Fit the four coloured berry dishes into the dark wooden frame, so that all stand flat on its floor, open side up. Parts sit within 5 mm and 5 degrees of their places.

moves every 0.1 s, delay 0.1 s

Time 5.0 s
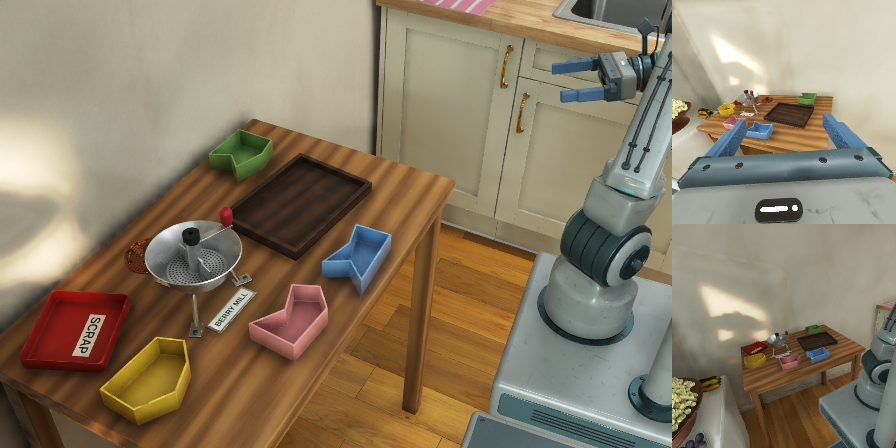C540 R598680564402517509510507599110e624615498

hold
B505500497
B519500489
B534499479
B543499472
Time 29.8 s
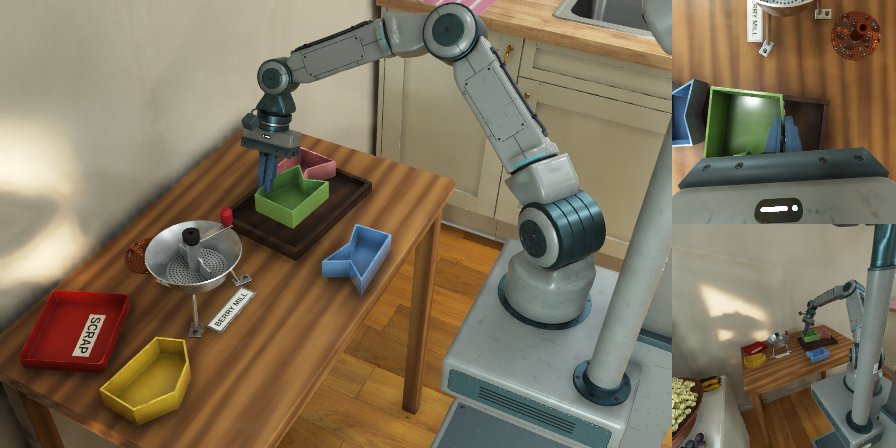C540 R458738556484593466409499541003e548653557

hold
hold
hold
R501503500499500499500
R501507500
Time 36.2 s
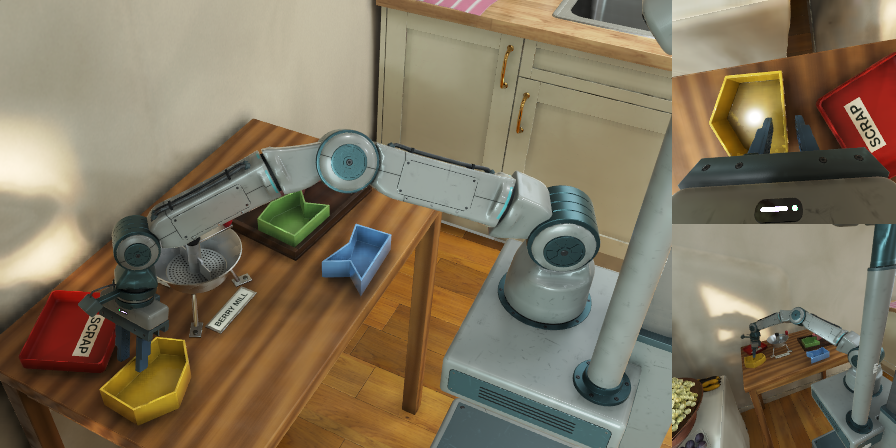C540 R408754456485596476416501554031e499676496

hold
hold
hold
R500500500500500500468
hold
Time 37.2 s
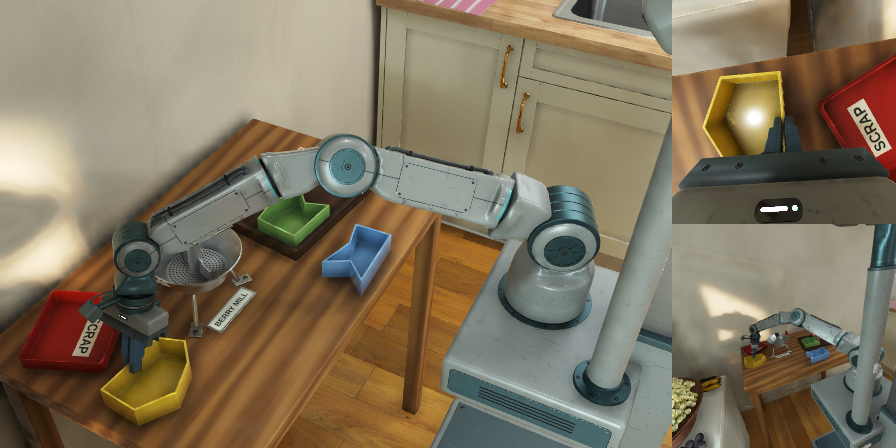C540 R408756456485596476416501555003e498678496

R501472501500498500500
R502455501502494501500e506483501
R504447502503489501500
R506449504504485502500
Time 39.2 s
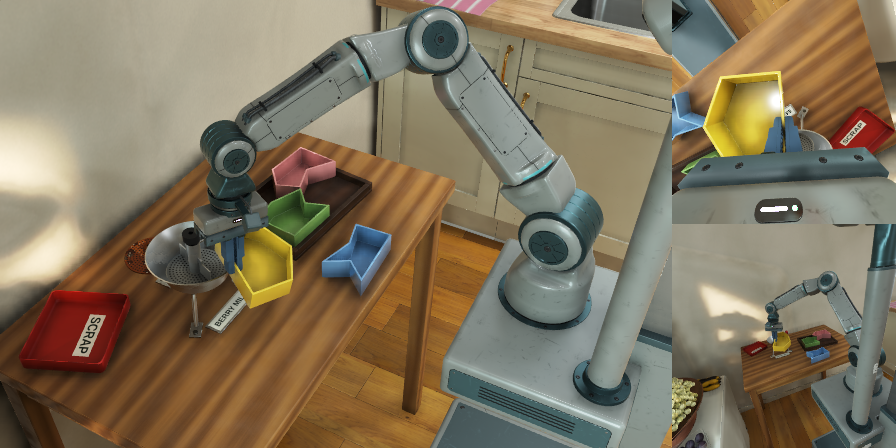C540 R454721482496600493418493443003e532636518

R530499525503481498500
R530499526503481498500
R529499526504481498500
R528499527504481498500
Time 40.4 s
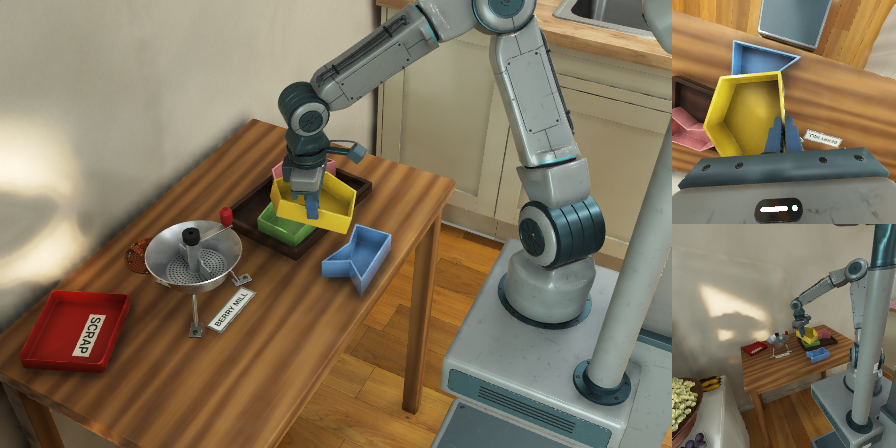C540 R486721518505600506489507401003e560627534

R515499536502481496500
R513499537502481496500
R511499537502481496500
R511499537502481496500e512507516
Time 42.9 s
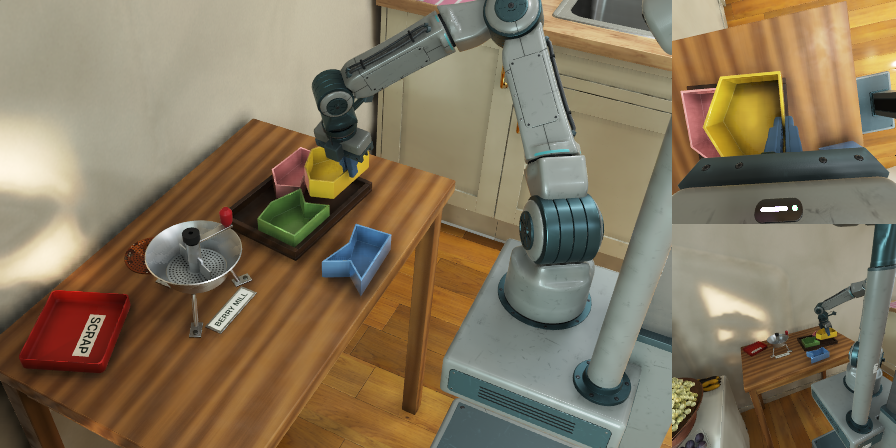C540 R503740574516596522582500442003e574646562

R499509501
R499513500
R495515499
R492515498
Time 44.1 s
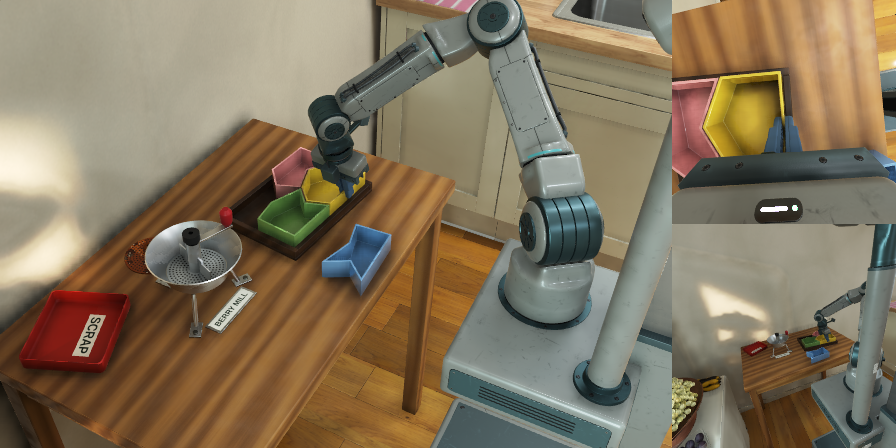C540 R501754574516596522581500442003e568654567

R500499500
hold
R500500500500500500528
hold
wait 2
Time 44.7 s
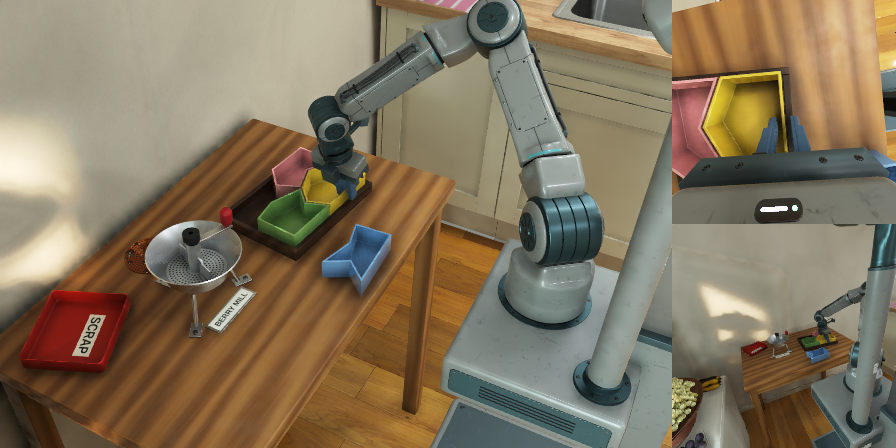C540 R501754574516596522581500442032e568654567

hold
hold
R498486497
R497473491
R501469476500498500500
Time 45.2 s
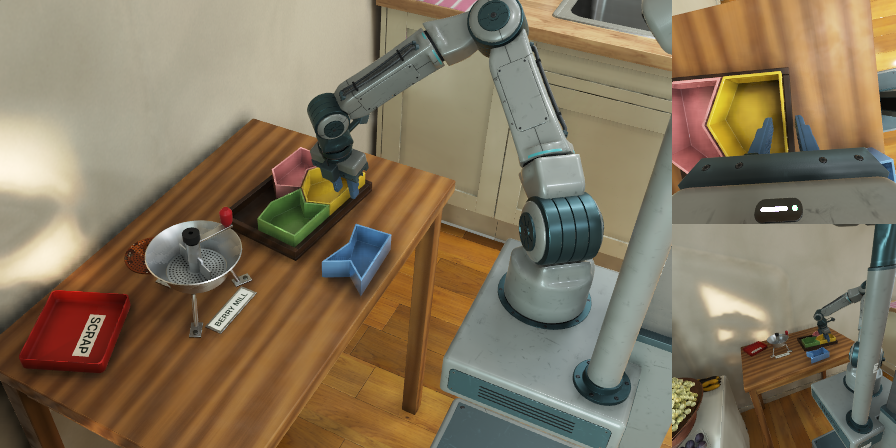C540 R500750573516596522581500442031e568653566

R506475462500497500500e508478484
R511484454499496501500e508480485
R514491450498495501500e507482485
R516496449498495500500e504484485
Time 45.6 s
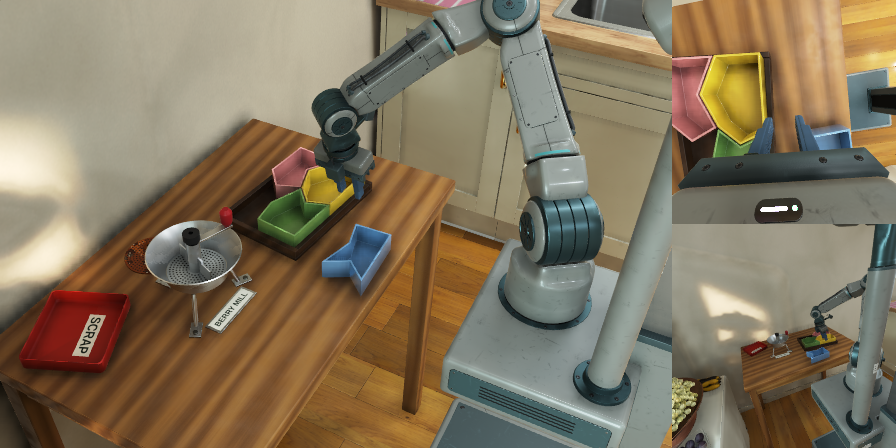C540 R504741557514596523584501446031e571644559

R516499449499495500500e501486486
R516502449499495500500
R516503450498495500500
R514505456498496500500
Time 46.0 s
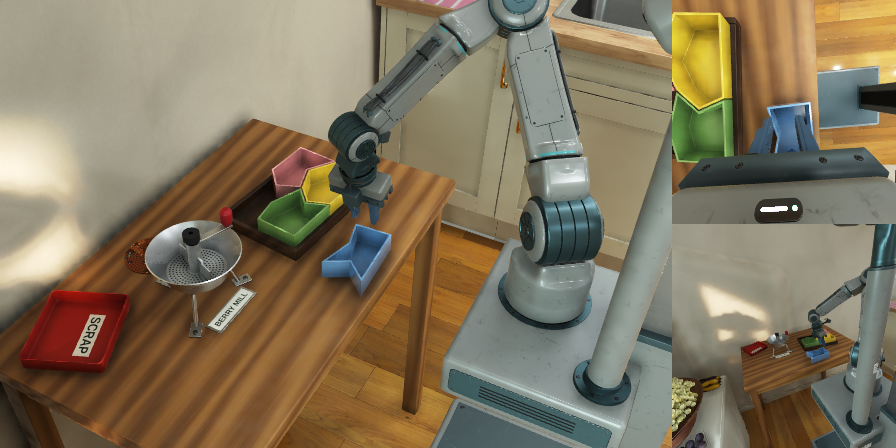C540 R510741536512597523588500453031e572637553

R511507465
R507507477499499500500
R504506487
R502504495
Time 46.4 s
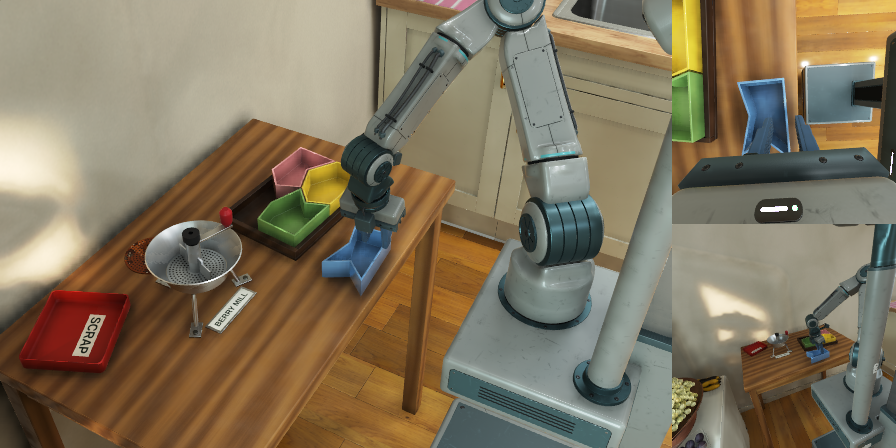C540 R515744523511597522590500455031e568634548

hold
hold
hold
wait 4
R500512502e494508507
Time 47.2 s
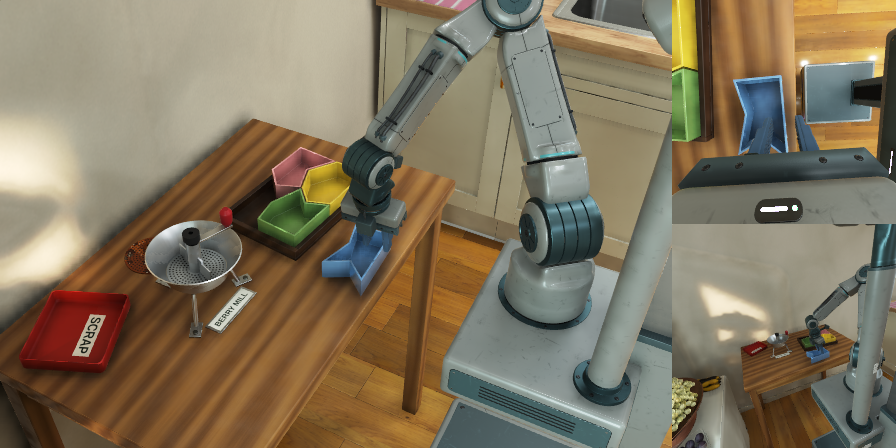C540 R515745522511597521590500455031e567635548

R501523505e488513510
R502525506e487513510
R502520504e489510507
R502514503e493508506
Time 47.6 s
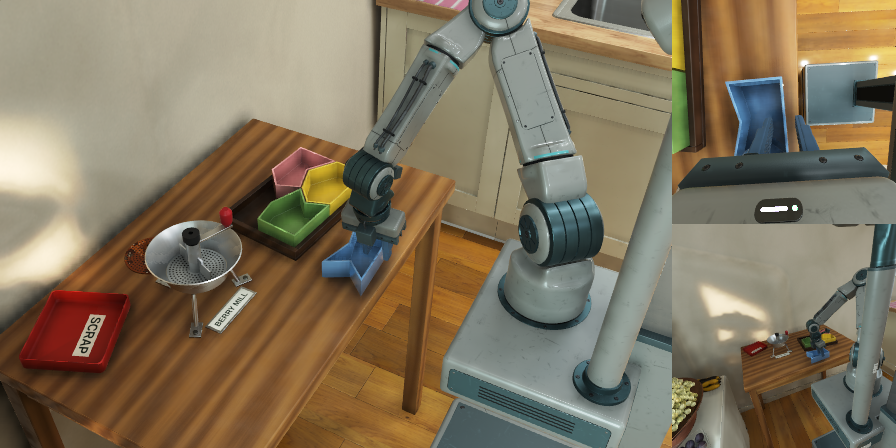C540 R515753524511597521589499455031e564639551

R501510502
hold
R501502500
hold
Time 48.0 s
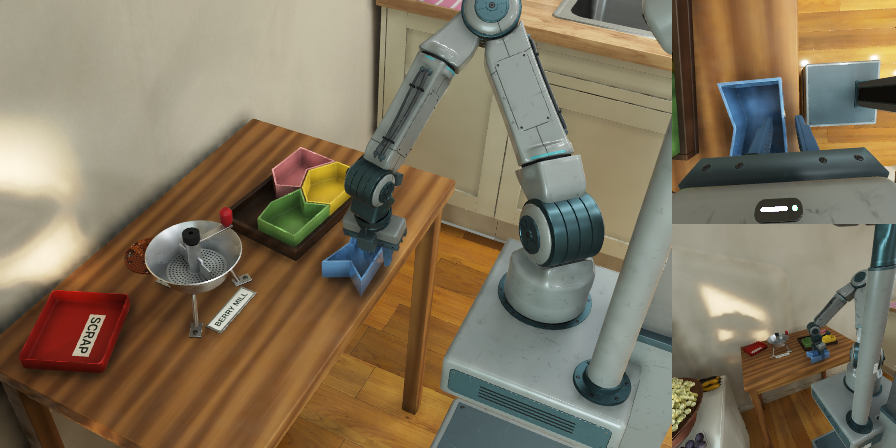C540 R516756524511597521590500455031e561641553

R500500500500500500468
hold
hold
hold
hold
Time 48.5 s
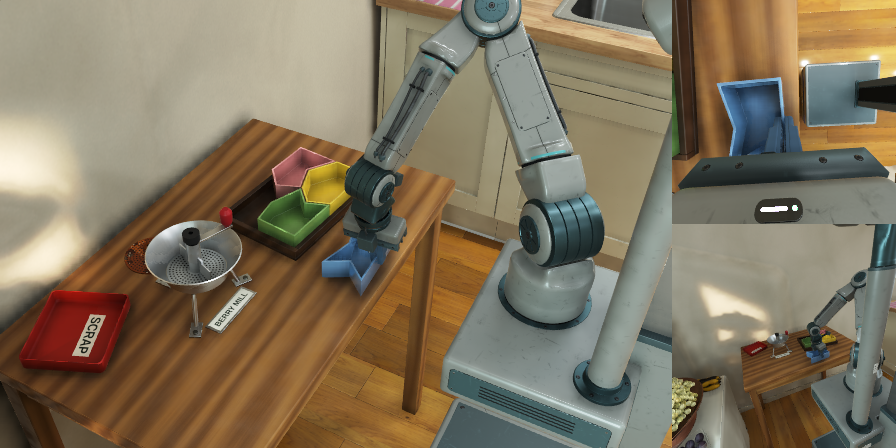C540 R516757524511597522590500455003e561641553

hold
R499487501500501501500
R498475502500504501500
R496470503500510503500
R494473504500515505500e519486490
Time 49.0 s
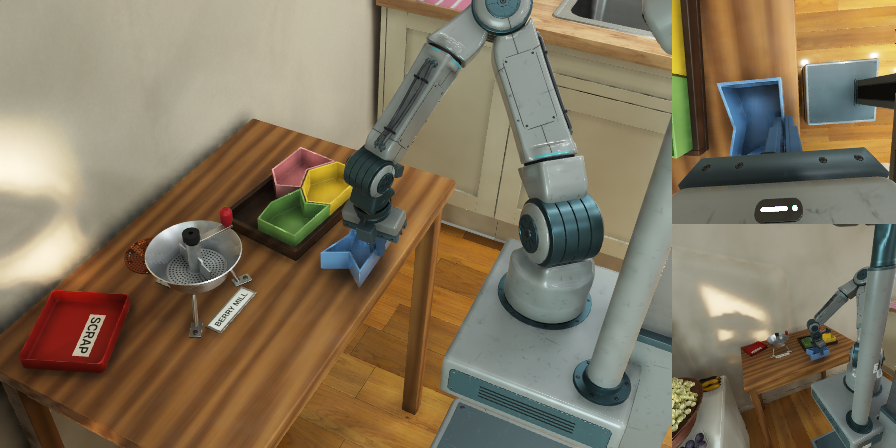C540 R515750525511597521588500452003e565638551

R492479505500518506500e515490493
R491484506500519505500e511492493
R490487506499519505500e507494493
R489488507499519505500
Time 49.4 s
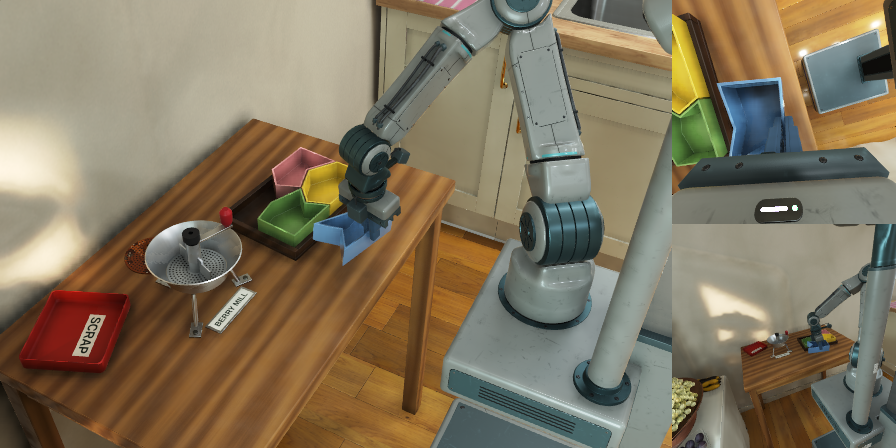C540 R512743527509598518574506433003e571633548

R488490508499518505500
R487492509500518505500
R487493509500519505500
R487493509499519505500
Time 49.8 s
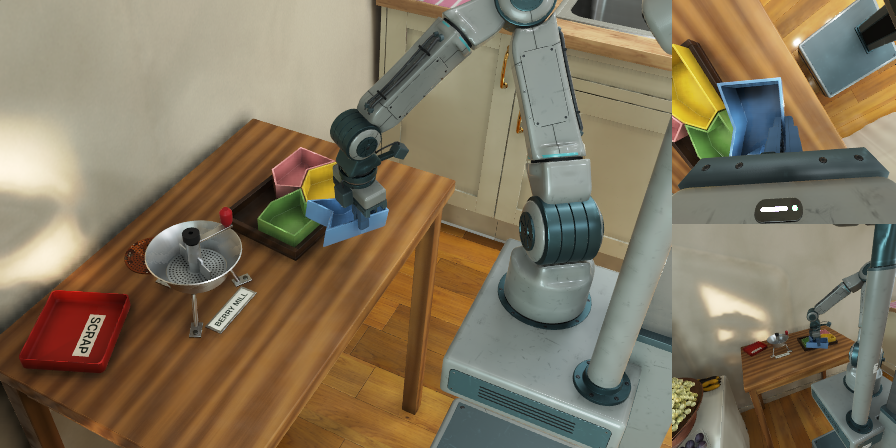C540 R507738530507599514550509414003e572631546

R486494509499519505500
R486496510499519504500e497503502
R486497509499518504500
R487498510498518504500
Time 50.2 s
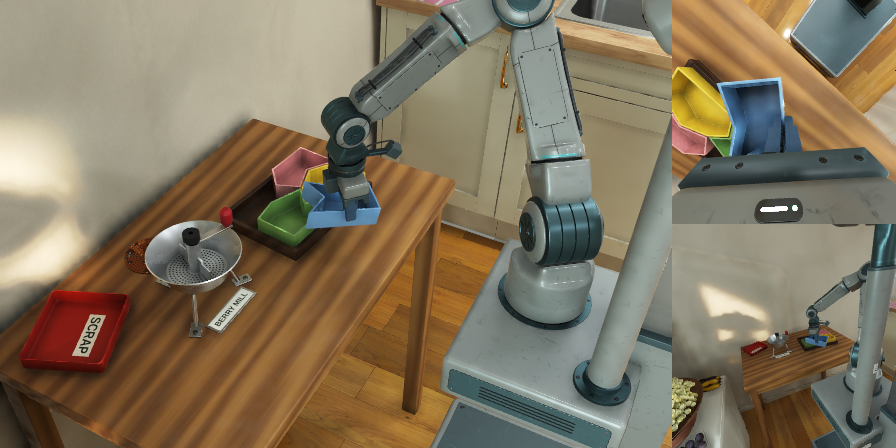C540 R501737534504599511524510403003e572631545

R486498510499519504500
R486498510499519503500
R485498509498519503500
R486499510498519503500
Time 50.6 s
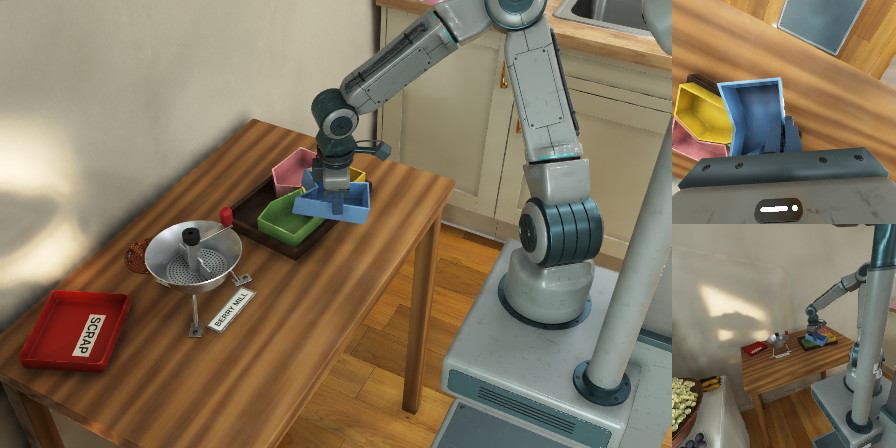C540 R495736538502600507496507400003e569632546

R486499509498519503500
R486499509499519503500e493505504
R486499510498519503500e493506505
R486499510498519502500
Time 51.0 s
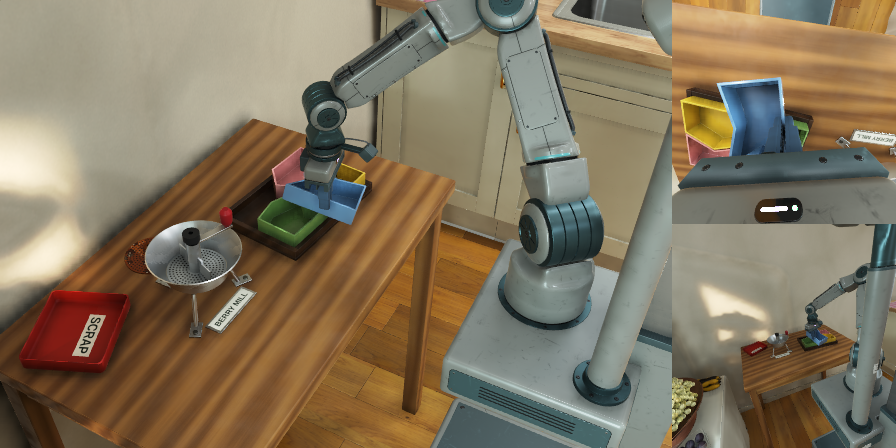C540 R489736542500600504468504405003e566634547

R486499510498519502500
R486499509498519502500
R487499510498519502500
R487499510497518502500
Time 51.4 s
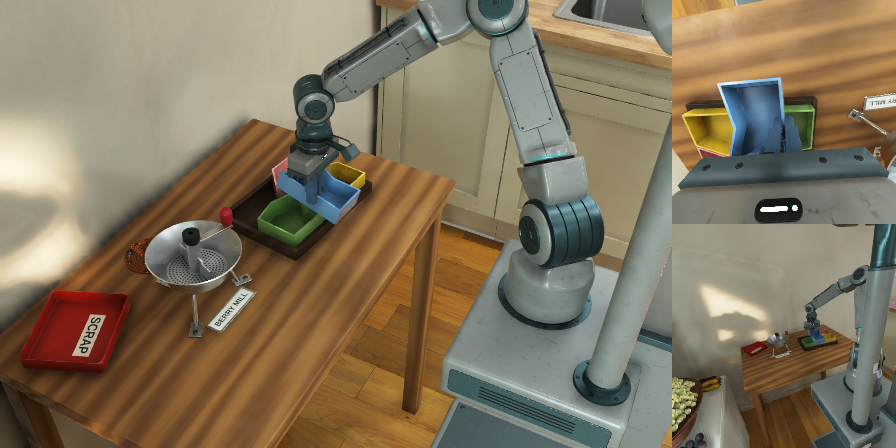C540 R484736546498600501446499416003e563636548

R486499509497518501500
R486499510497519501500
R485499510498519501500e491507504
R486499510497519501500
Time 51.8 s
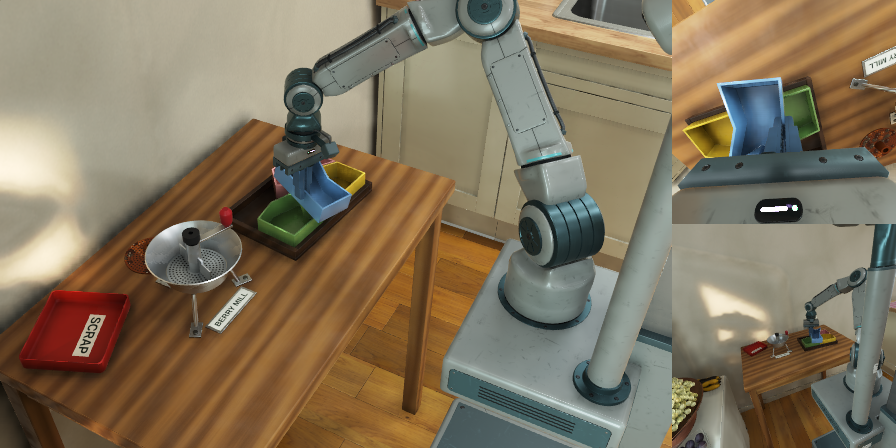C540 R477736550495600496423494437003e559638549

R486499510497519501500
R486499509497519500500
R486499509497519500500
R486499510497519500500
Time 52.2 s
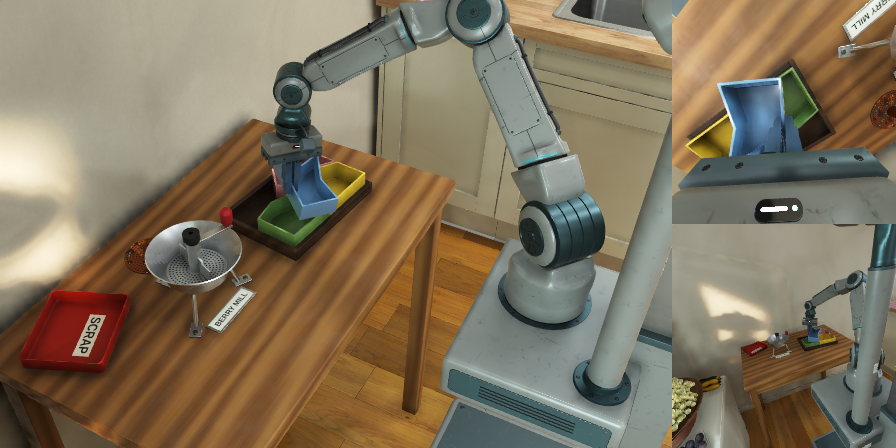C540 R471736554493600493408491461003e556641550

R487499510497519500500
R487499509496519500500
R486499510496519500500
R486499510496518499500e490511505
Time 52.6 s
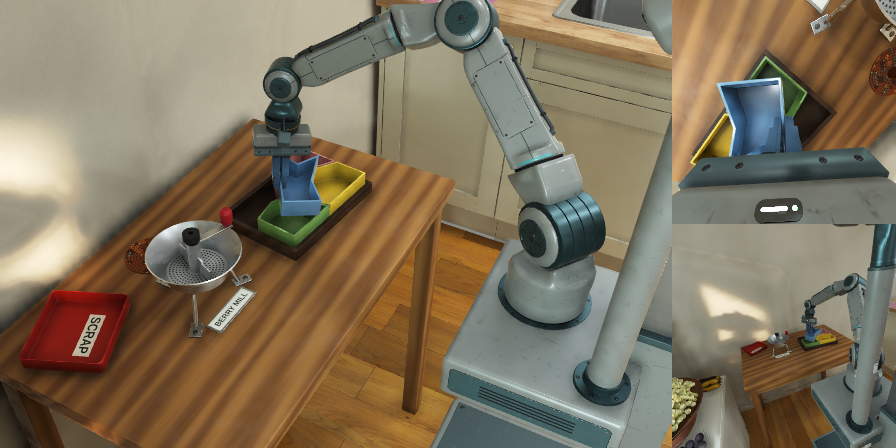C540 R465736558491599489401490488003e551644551

R486499510496518499500
R486500509496519499500
R486499509496519499500
R486500509496519499500
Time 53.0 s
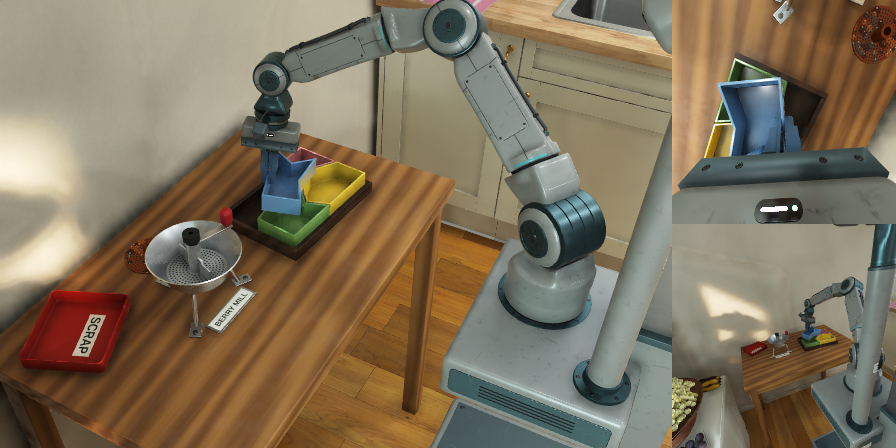C540 R459736562489598486402491516003e547648552

R486500510496518499500
R487500510495518498500
R485501510495518498500
R484502512496518498500
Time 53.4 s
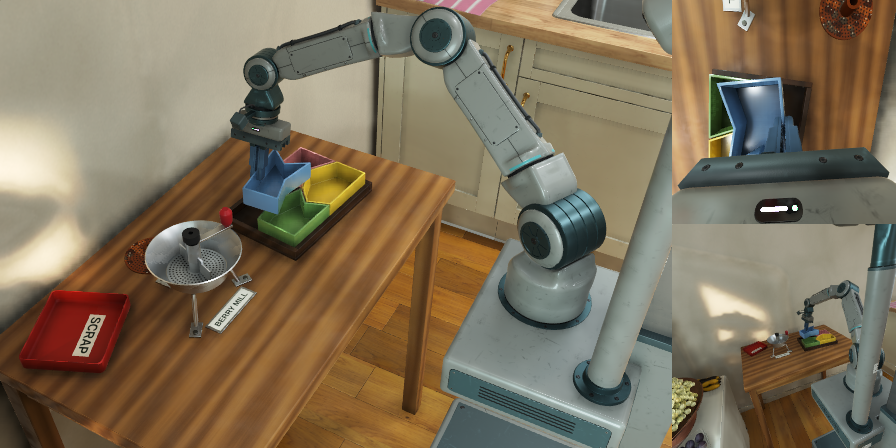C540 R453737566487598482409496542003e542652553

R483504512497514498500
R485505511498509499500
R489505508
R494503505499501500500
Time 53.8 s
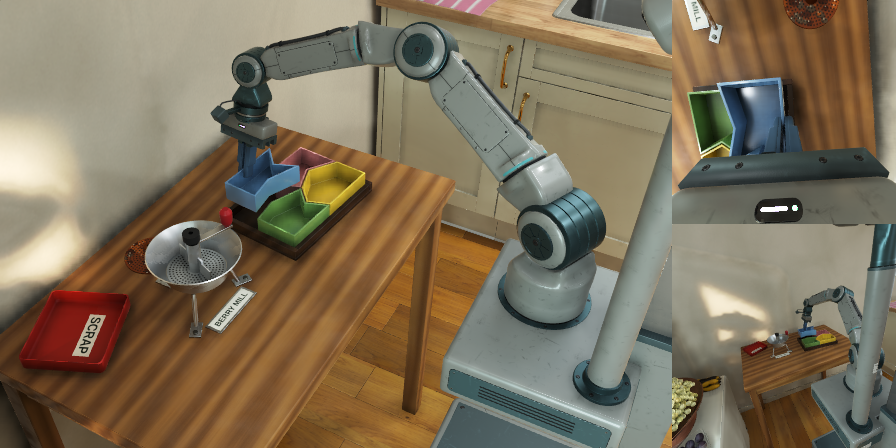C540 R446739571486597481418499558003e536659553

R498501502
hold
R500499500
hold
hold
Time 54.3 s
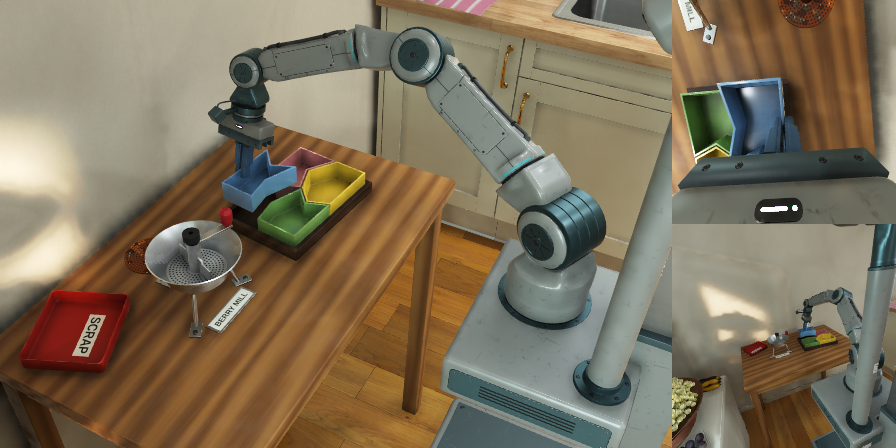C540 R445740572485597480418500558003e534662553

hold
R501502500
R501505500499500499500e500506504
R501510500
R501513500
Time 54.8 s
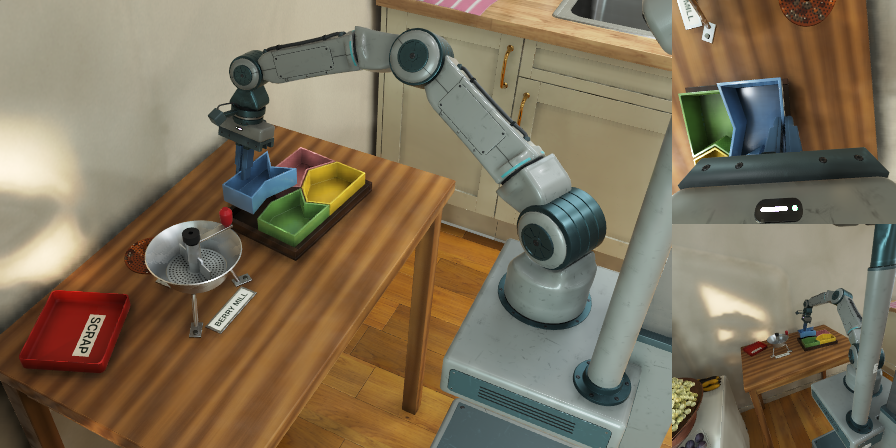C540 R445741572486597480418500558003e534663554

R503516500
R505515501
R505514502
R502513500
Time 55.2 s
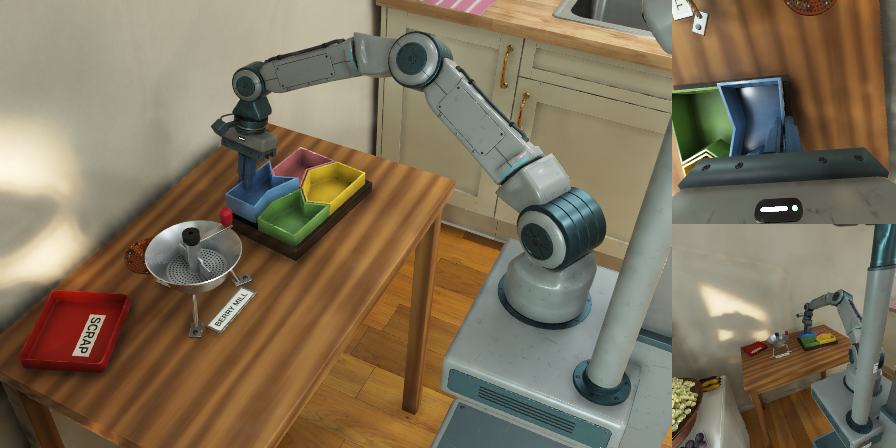C540 R446748572486597479418501558003e534665555

R499512499
R498510499
R499507500
R500504500
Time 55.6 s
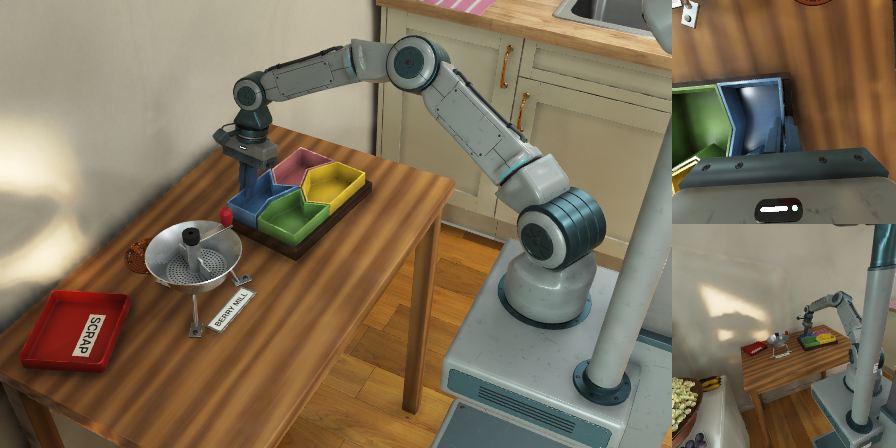C540 R446753572486597479418501558003e533667556

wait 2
R500499500
hold
R500500500500500500528
hold
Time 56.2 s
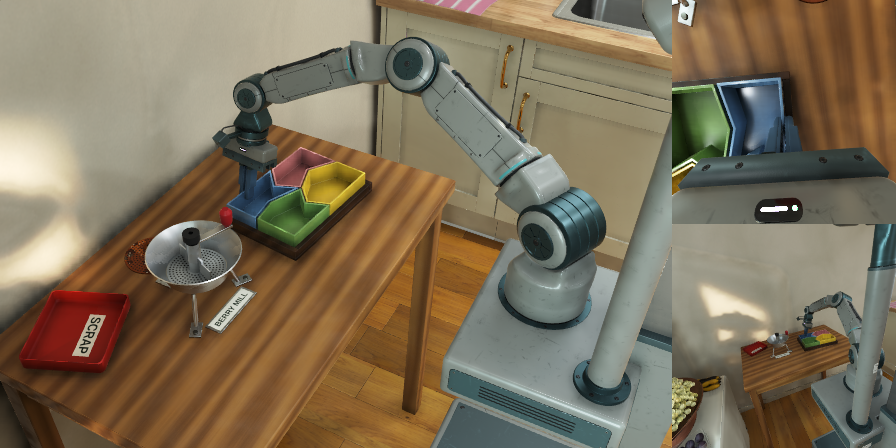C540 R446754572486597480418501558003e532668556

hold
hold
R501498500
R502488502
R503475505
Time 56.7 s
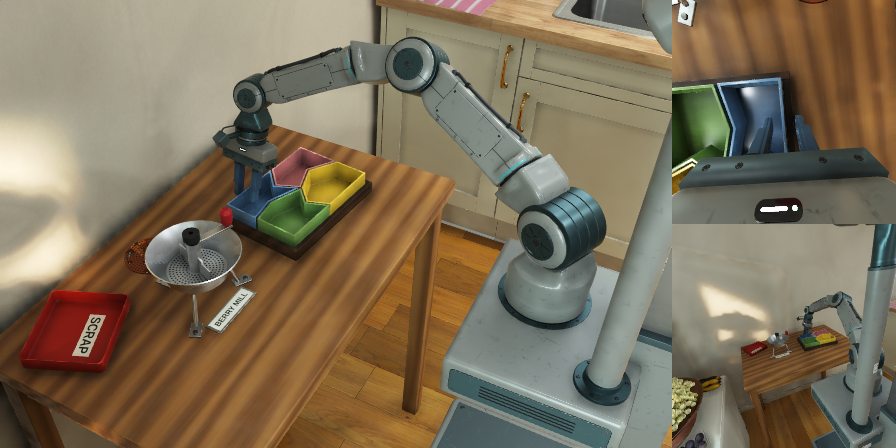C540 R446754572486597480418501558031e533668556

R503463506
R503457504e508485496
R502455502e507486495
R501458501e504488494
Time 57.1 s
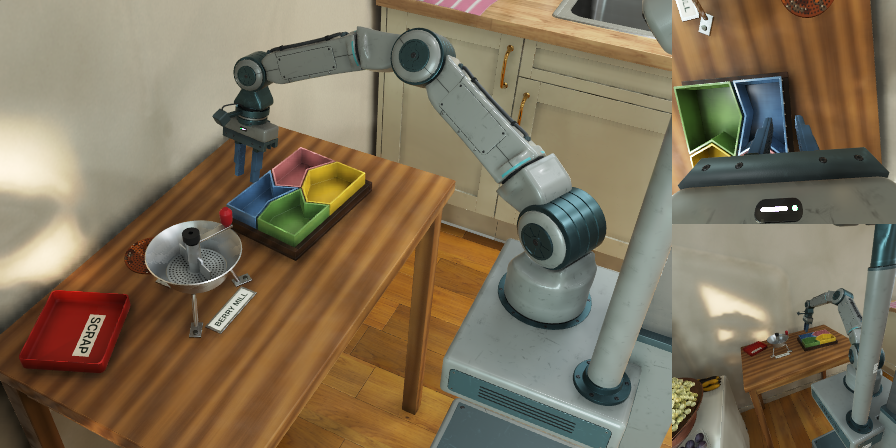C540 R447740574486597480418500558031e535662555

R500469500e501491495
R499479499
R500490500
hold
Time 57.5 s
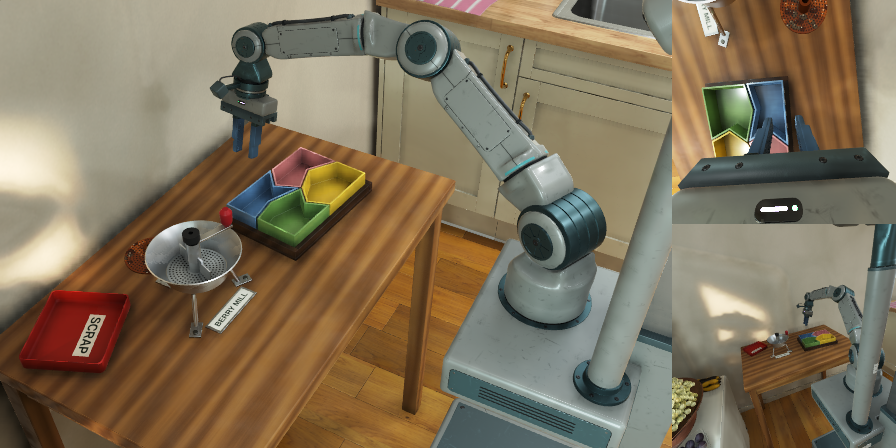C540 R447727574486597480418500558031e536658553

hold
hold
hold
hold
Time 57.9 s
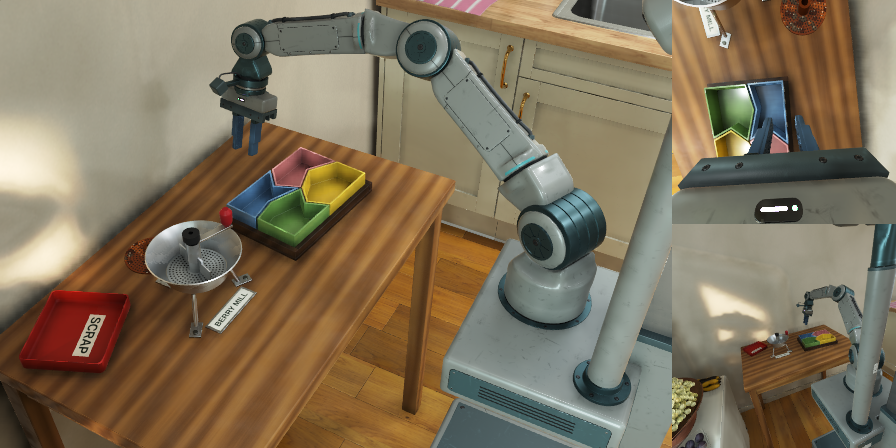C540 R447726574486597479418501558031e536658553

hold
hold
hold
hold
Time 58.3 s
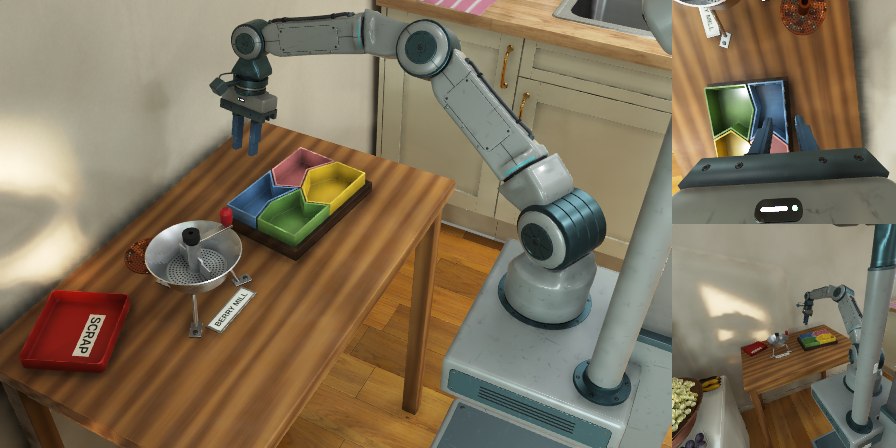C540 R447726574486597479418501558031e536658553

done
